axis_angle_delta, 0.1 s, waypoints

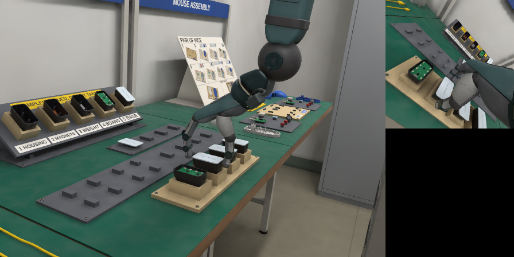R 73 -454 57, -1 -1 -100, 2 -100 1, 66, tips 16 6 124, 23 86 125, 7 87 125. Base. Camera 705 -170 310, -86 -44 -28, -48 88 8

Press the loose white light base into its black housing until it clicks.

position: 0.0 0.0 1.6; rotation: -0.18 -0.71 -0.68 0.9; gripper: 6.5; thumb: -0.1 0.1 0.0; index: 0.0 0.0 0.0; middle: 0.0 0.1 0.0
base: 0.0 0.0 0.0
